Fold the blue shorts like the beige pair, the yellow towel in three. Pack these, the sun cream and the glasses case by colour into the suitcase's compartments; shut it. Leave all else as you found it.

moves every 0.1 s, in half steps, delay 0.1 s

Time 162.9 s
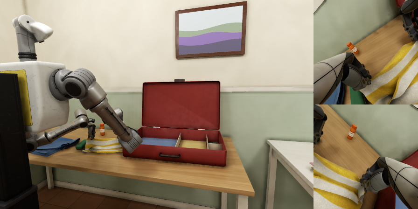C508 R424604561500600500497500600000t518549632i526555636m506560635r489551631e464575460 L371604560499600500493500400000t517458634i525447635m509447636r489449631e300587493

R498488496t504530483 L498490496t505463481
R498482496502498499500t504530483 L497486495499502498500t505463481
R497478495t504530483 L497484495t505463481
R497478495t504530483 L497484495t505463481
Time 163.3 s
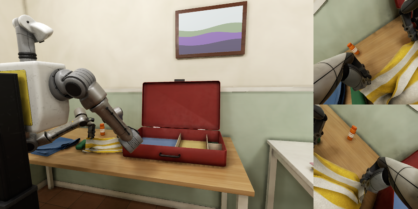C508 R424602561500600500497500600000t518549632i526555636m506560635r489551631e464574460 L371602560500600500492500400000t517458634i525447635m509447636r489449631e300586493

R497482495t504530483 L498486496502500499500t505463481
R498488496t504530483 L498490496t505463481
Rt504530483 Lt505463481
Rt504530483 Lt505463481
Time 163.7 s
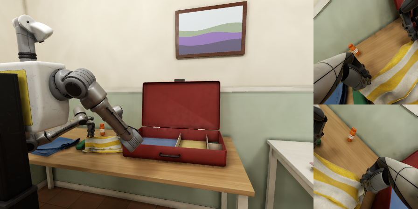C508 R424599560500600501497499600000t518549632i526555636m506560635r489551631e465574460 L371600559501600501492501400000t517458634i525447635m509447636r489449631e300586493

Rt504530483 Lt505463481
Rt504530483 Lt505463481
Rt504530483 Lt505463481
Rt504530483 Lt505463481
